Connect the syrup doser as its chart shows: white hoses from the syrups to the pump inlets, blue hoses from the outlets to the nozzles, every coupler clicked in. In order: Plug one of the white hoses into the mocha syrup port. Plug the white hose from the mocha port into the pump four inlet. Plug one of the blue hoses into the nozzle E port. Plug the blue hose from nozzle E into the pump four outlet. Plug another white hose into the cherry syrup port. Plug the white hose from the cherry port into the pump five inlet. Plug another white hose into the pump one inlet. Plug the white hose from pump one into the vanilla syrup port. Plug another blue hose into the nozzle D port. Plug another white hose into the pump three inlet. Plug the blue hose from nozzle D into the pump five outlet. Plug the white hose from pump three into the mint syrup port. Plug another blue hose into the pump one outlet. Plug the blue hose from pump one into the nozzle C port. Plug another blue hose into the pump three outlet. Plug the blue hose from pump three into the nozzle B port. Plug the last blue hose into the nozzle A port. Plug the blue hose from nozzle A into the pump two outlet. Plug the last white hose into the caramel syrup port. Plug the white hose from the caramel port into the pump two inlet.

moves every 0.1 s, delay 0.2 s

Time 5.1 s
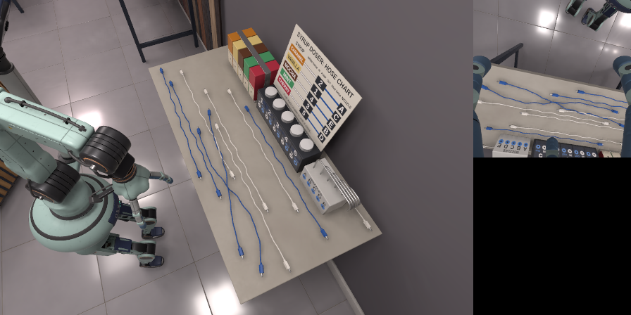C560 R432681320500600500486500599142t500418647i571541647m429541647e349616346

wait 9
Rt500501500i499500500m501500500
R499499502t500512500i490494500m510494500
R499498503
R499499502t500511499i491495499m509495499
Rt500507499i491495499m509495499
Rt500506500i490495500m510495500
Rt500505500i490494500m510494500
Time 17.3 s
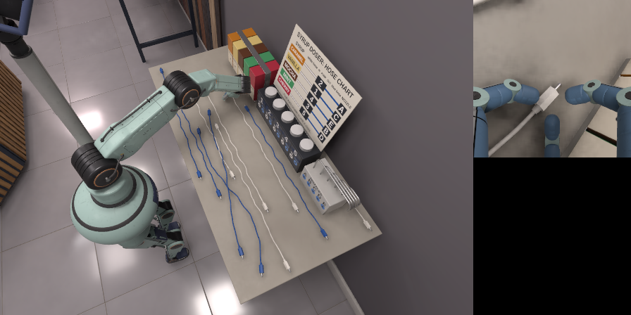C560 R483769504472575559563467571032t500476632i521512633m479512633e449675415

R501505500t500512501i489494500m511494500
R501505501i489494500m511494500
R501504501501500500500t500499500i498499499m502499499
R500504501t500499498i498499497m503497496
Rt500501497i498499496m504495495
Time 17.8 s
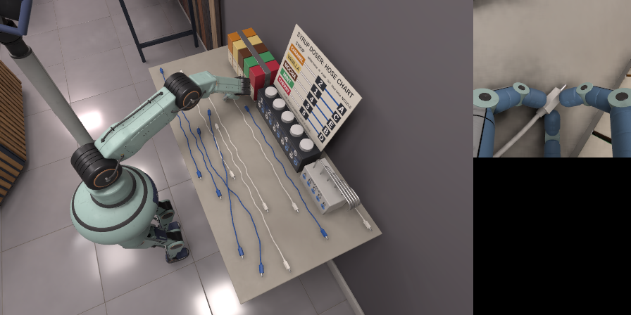C560 R483771504472575559563468571015t500485633i513508633m486509634e449677415

Rt500501499
R500502500t500502499i497498498
R500500500
R500495500
R500489500
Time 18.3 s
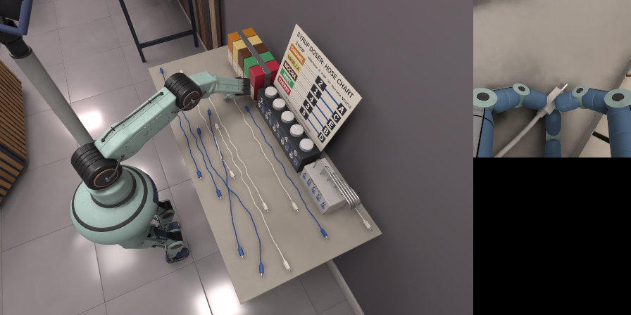C560 R483772504472575560563468570012t500485631i510506629m487509632e449677415

R501483500t500502499i501501501m501496499
R500480499t500501500i502501502m500497500
R500479499
R500480500
R500488500
